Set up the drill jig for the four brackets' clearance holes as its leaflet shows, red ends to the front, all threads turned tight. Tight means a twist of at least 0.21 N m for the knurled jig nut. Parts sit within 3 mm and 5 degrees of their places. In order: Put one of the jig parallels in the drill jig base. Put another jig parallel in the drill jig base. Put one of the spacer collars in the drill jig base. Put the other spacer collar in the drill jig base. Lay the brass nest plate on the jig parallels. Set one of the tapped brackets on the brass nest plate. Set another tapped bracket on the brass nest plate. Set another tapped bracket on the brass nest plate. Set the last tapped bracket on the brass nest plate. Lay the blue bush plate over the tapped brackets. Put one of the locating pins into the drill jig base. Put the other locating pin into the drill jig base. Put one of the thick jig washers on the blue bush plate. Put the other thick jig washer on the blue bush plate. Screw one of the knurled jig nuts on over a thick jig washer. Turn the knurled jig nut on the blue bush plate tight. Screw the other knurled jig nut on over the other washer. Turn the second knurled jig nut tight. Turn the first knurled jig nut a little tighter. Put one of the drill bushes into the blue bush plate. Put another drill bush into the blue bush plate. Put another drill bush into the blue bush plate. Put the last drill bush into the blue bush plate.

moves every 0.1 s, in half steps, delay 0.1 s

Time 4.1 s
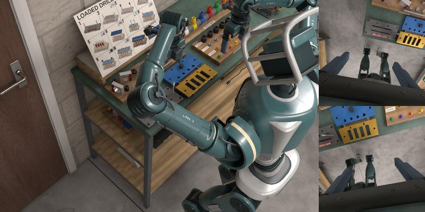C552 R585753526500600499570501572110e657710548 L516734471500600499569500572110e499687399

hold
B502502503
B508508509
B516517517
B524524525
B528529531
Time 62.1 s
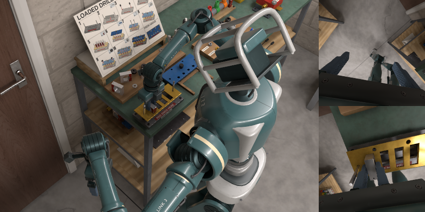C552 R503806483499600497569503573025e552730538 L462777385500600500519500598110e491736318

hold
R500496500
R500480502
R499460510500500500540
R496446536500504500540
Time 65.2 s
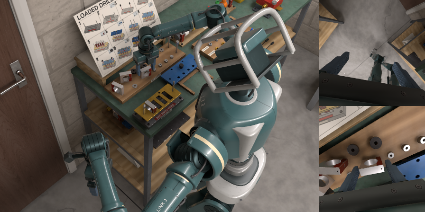C552 R496808537499600499585501553066e568733548 L462777386500600500519500598110e491736318

hold
hold
hold
hold
hold
R500480498
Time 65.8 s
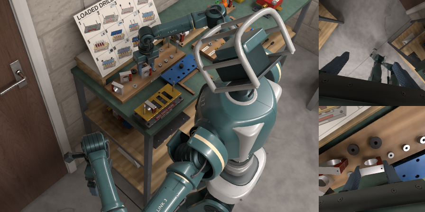C552 R496808537499600499585501553053e568733548 L462777385500600500519500598110e491736318

R501460494500502500500
R504448484500510500500
R509450473500520500500
R510458465500528500500
R510470461500532500500
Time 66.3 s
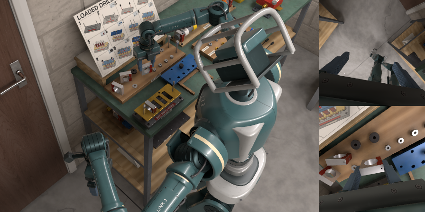C552 R497798534499600499589501546053e570728549 L462777385500600500519500598110e491736318

R510482457500534500500
R511486455500534500500
R511490453498534500500
R511494453498536500500e492486495
R513498453500536500500
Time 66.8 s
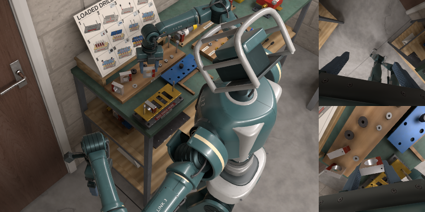C552 R500792522499600499599501516053e570725548 L462777385500600500519500598110e491736318

R513498453500534500500
R513500455498534500500
R511500455498536500500
R511500453500536500500
R511500451500536500500
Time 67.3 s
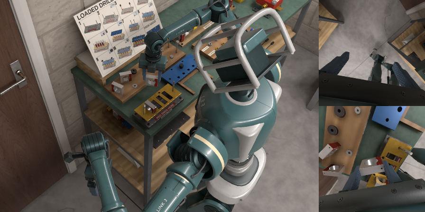C552 R504792510499600499598501482053e568723547 L462777386500600500519500598110e491736318

R511502453498536500500
R511504455498534500500
R513508453500534500500
R511512455500534500500
R508518463500532500500
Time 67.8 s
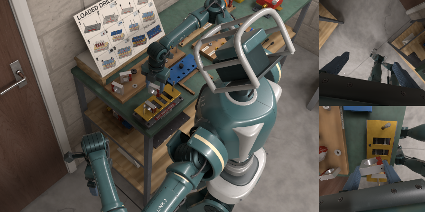C552 R507793496499600499587500451053e564722545 L462777386500600500519500598110e491736318

R507522471500528500500
R506520481498522500500
R503514492498514500500
R500506500500506500500
R500502500
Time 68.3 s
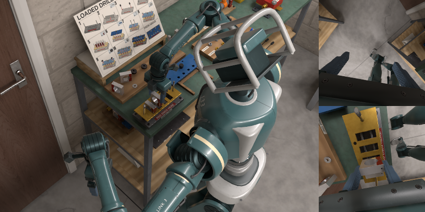C552 R509798490499600498573499432053e560724543 L462777385500600500519500598110e491736318

R500500500
hold
hold
R500504500
R500508500
R500510500
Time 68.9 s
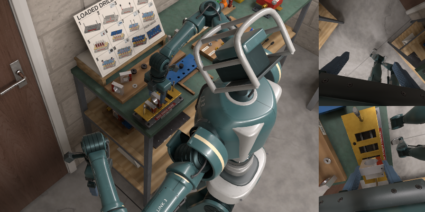C552 R509799490499600498573500432053e560725543 L462777385500600500519500598110e491736318

R500510500
R500508500
R498508500
R498508500e496498498
R500510500
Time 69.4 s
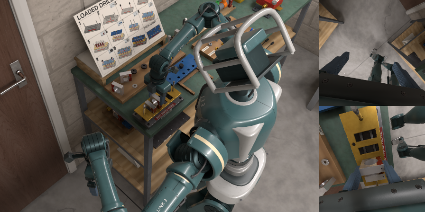C552 R509802490499600498573499432053e559726543 L462777385500600500519500598110e491736318

R500508500
R500510500
R500510500
R500510500
R500508500
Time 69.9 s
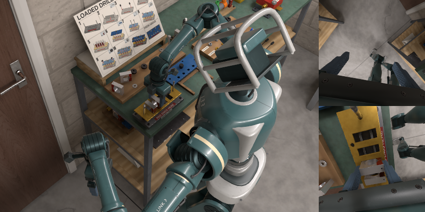C552 R509804490499600498573500432053e559727543 L462777385500600500519500598110e491736318

R500508500
hold
hold
R500502500500500500510
R500502500500500500507
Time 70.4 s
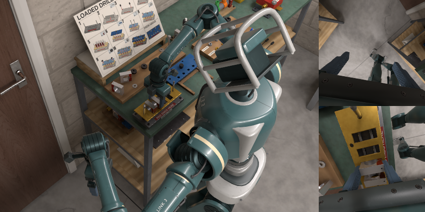C552 R509806490499600498573500432053e559728543 L462777385500600500519500598110e491736318

hold
hold
R500496500
R500480502
R495460508500502500500
R479446526500508500500
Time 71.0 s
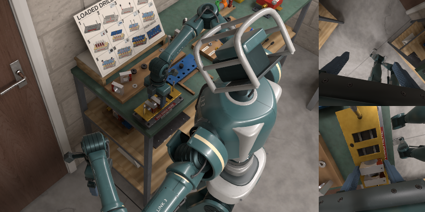C552 R509804490499600498573500432060e559727543 L462777385500600500519500598110e491736318

R459442546500516500471
R445456563500522498500
R436474574500526498500
R432488577500528500500e483498490
R432498577500528500500e479502488
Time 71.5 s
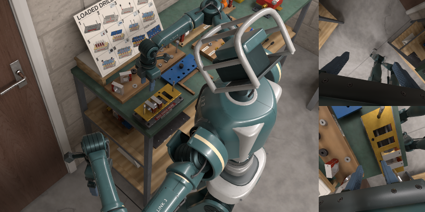C552 R497792503500600499561499421041e560723543 L462777385500600500519500598110e491736318

R432502579500528500500
R434506578502526500500
R437512570502526500500
R448522559502522500500
R466526539502516500500
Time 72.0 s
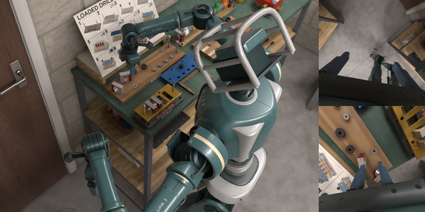C552 R478793524500600499539499408031e551726537 L462777386500600500519500598110e491735318

R482526518502510502500
R493518505
hold
R500500500500500500500
hold
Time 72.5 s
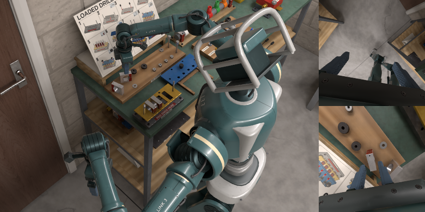C552 R473798529499600499531500405031e547729535 L462777386500600500519500598110e491735318

hold
R498512500
R498526502502502500500
R498538502
R500542500
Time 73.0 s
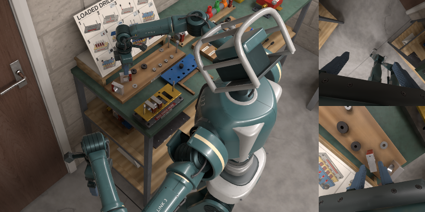C552 R473801529499600500530500405031e547731534 L462777385500600500519500598110e491735318

R500532500
R500518500
R500508500
hold
hold
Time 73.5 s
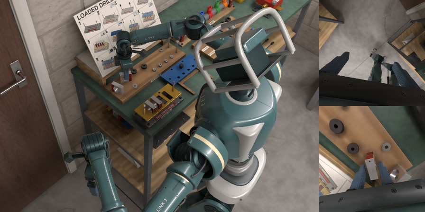C552 R473808529500600500530500405031e546735533 L462777385500600500519500598110e491735318

R500500500500500500478
hold
hold
hold
hold
hold
